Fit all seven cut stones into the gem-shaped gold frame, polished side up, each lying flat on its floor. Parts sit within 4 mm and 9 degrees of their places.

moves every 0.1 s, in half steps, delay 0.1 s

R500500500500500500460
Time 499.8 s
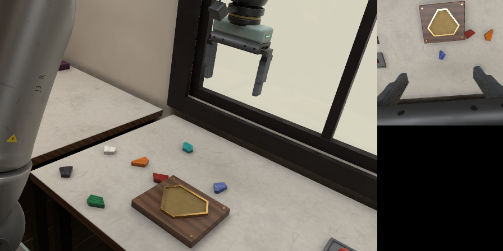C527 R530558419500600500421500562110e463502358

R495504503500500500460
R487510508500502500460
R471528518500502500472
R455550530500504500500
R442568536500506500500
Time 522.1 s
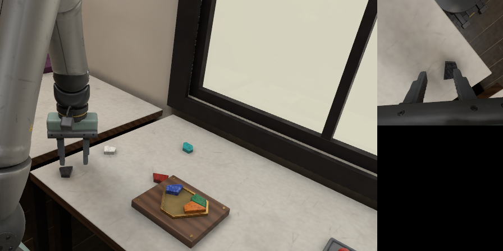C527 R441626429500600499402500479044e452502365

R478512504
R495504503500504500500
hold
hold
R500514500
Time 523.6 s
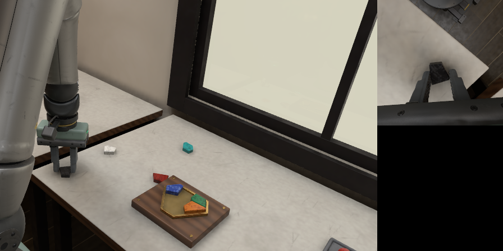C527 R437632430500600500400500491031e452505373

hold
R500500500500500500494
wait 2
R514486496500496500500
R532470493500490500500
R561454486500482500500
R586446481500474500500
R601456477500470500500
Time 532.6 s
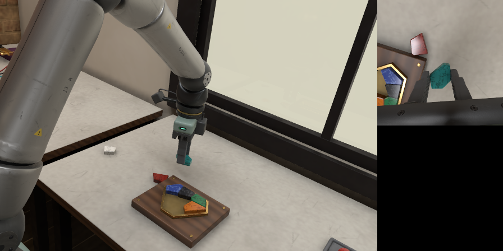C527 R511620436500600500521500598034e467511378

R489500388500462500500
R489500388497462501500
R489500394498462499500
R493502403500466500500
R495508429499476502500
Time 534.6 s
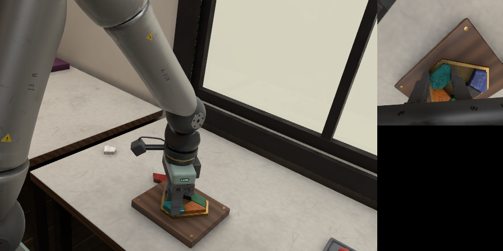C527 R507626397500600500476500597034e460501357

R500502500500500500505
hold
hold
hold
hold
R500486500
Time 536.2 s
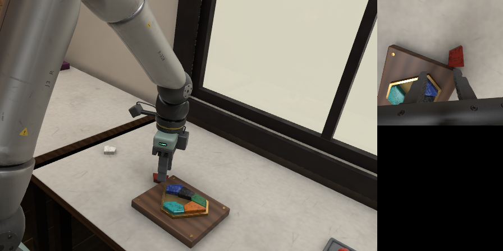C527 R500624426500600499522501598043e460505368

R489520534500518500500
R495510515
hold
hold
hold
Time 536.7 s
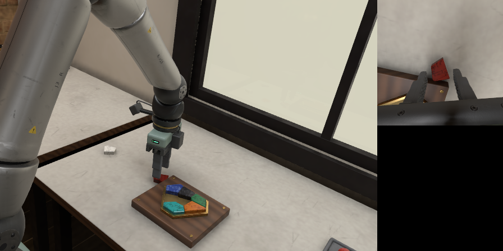C527 R498627432500600500533500594043e462508376

hold
R500516500
R500530500
R500526500
R500514500
hold
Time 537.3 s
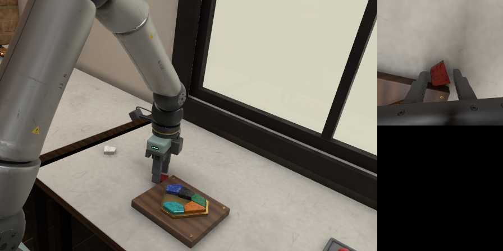C527 R498632432500600499533501594043e463510378

hold
R500500500500502500482
hold
hold
hold
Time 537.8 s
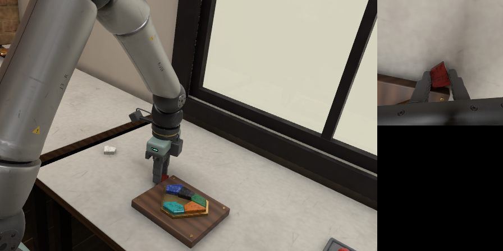C527 R498632433500600500534500594030e463510379

hold
R500498500500500500494
hold
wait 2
R500488500
R500472500
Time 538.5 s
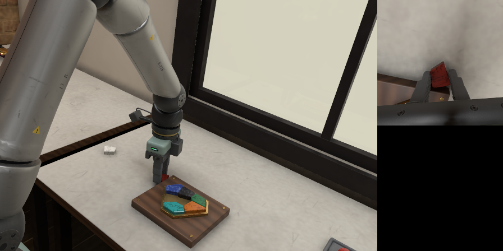C527 R498632433500600500534500594030e463510379

R500454500
R501444498500498500500
R502454492500486500500
R505472485500472500500
R509488471500448500500
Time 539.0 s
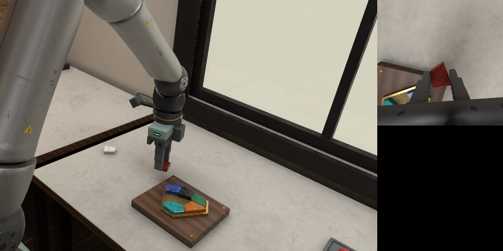C527 R498620431500600500527500596030e460505371

R511496457500424500500
R516500448500410500500
R517500447500404500500
R515500446500402500500
R515500446498402499500
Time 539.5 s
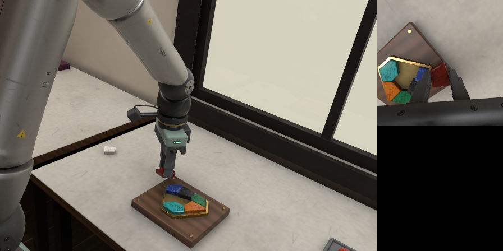C527 R502619419500600500452500588030e461503361

R516500448498406499500
R515504452499416502500
R511510466499438502500
R505514478500460500500
R503508490501480498500
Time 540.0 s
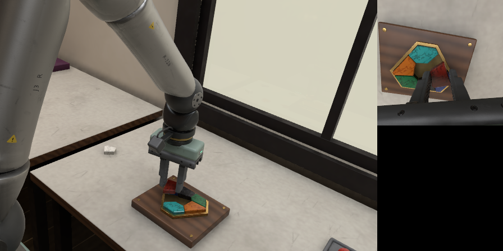C527 R505620407499600500407499536030e461502356

R501502496
hold
hold
hold
R500504500500498500500
R500510500500496500500
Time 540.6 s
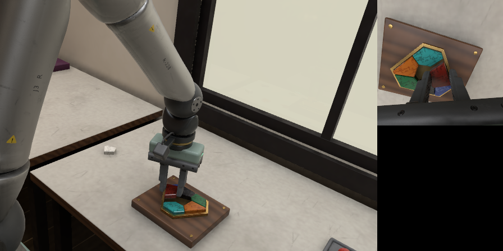C527 R505622406500600500404500527030e461501356

R500512500
R500510500500498500500
R500510500
R500512500
R500510500
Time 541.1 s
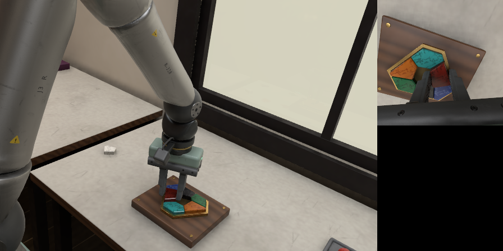C527 R505625406500600500403500525030e463502357

R500506500
R500504500
R500502500500500500510
R500500500500500500505
R500500500
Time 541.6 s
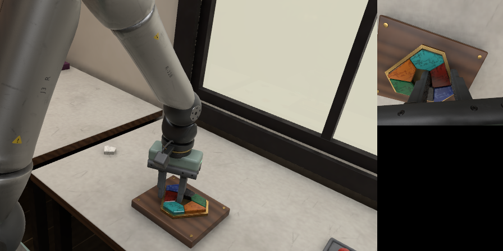C527 R505626406500600500403500525040e464503358

hold
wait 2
R500486500
R497474501
R490476512500498500500
R479484527500494500510
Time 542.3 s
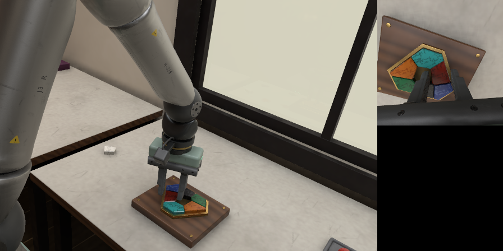C527 R505623406500600500403500525035e462502357

R459492552500488500500
R438498571500484500500
R427500586500482500500
R423500591500480500500
R421500592499480502500
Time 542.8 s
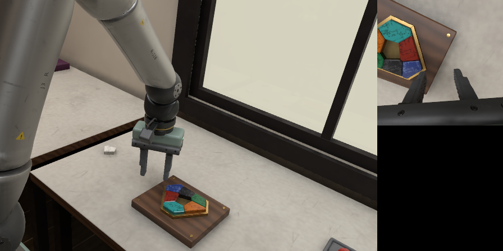C527 R493621421500600500401500513045e460503362

R421502592499480502500e506518548
R421500592500480500500e505522552
R423502591500480500500
R424518587502480501500
R433532580502482501500
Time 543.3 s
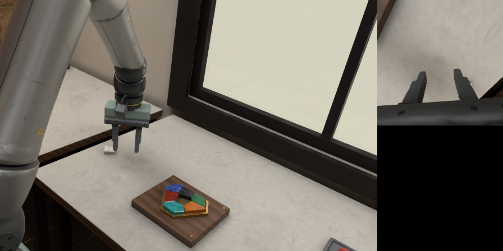C527 R471621447500600499400500494045e461508376

R452532558500488500500
R470522535502494501500
R487510515502496501500
hold
R500500500
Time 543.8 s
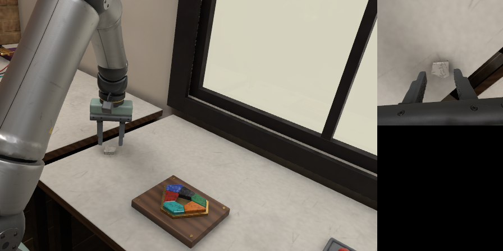C527 R459628461500600500401500484045e460515389

hold
R500502500
R500512500
R501522498500502500500
R501520498
R500512500
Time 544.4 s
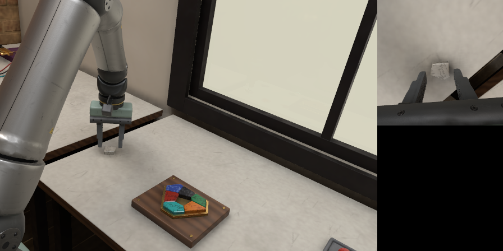C527 R459630461500600500401500484045e461516390

hold
hold
R500500500500500500482
hold
hold
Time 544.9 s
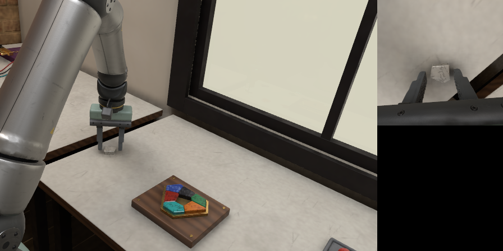C527 R459632461500600500401500484034e461516390

hold
hold
R500500500500500500493
R500500500500500500504
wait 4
R509486490500510500500
R524470476500524500500
R543454455500544500500
R562446438500564500500
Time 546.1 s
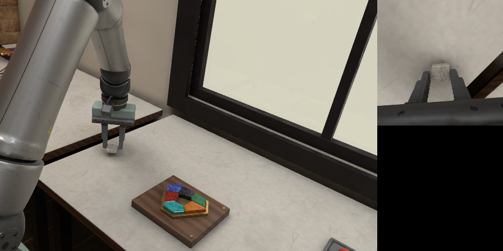C527 R464626456500600500400500503033e460512384

R572454424500574500500
R577472421498580499500
R580490420498582499500
R578498420500582500500
R578500420500582500500
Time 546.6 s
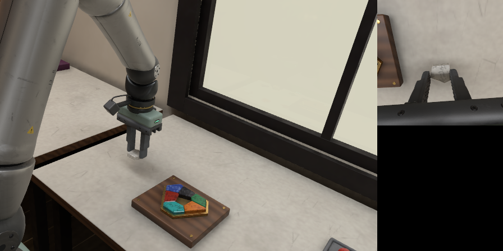C527 R483619436500600500424500565033e458505371

R578500420500580500500
R580500420498580499500
R577500421498580499500
R574500425500576500500
R568502429500570500500
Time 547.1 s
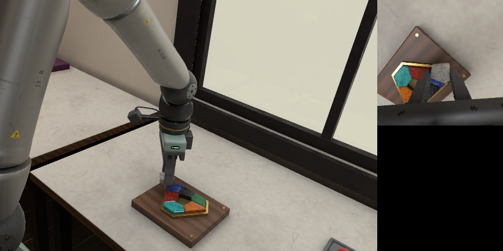C527 R506619412500600500499500600033e459502361

R550510449500552500500
R530514472498532499500
R514510488498514499500
hold
hold
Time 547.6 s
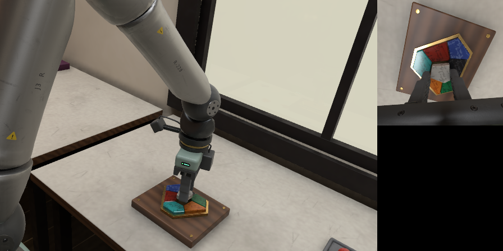C527 R514621404500600500527500596033e462503361

R498500499
R500500500500500500500
R500504500
R500508500500502500500
R499510502
R499510502
R500510500
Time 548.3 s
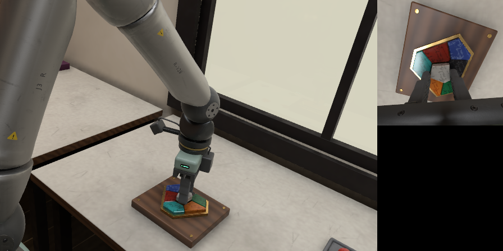C527 R514623404500600500527500596033e462503362

R500508500
R502506501
R500504500500500500510
R500500500500500500505
hold
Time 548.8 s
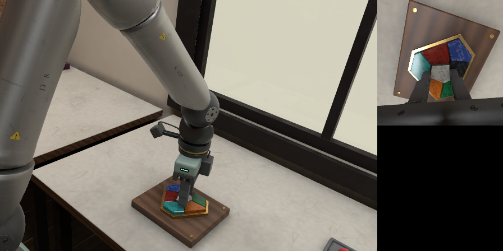C527 R514625404500600500527500596037e463504363

hold
hold
hold
R500488500
R500470500500500500529
R500446500
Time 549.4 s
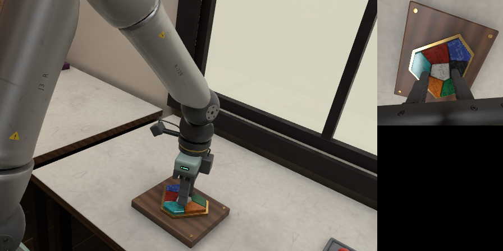C527 R514623404500600500527500596038e463504362

R500428500500500500540
R500410500500500500528
R500404500500500500528
R500414500
R500430500
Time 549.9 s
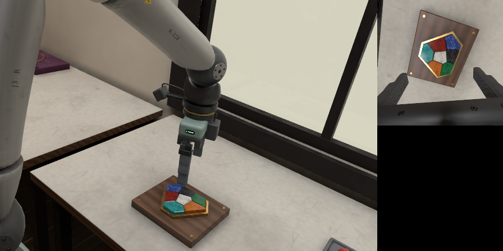C527 R514601404500600500527500596110e454500353

R500452500
R500472500
R500488500
hold
hold
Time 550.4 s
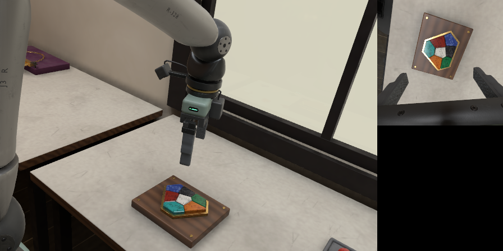C527 R514591404500600500527500596110e451498349

hold
hold
hold
hold
hold
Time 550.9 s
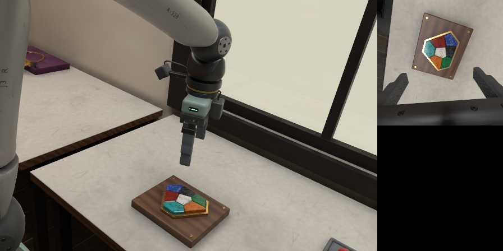C527 R514591404500600500527500596110e451499349

hold
hold
hold
hold
hold
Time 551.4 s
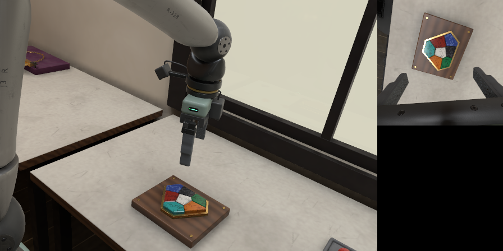C527 R514591404500600500527500596110e451499349

done
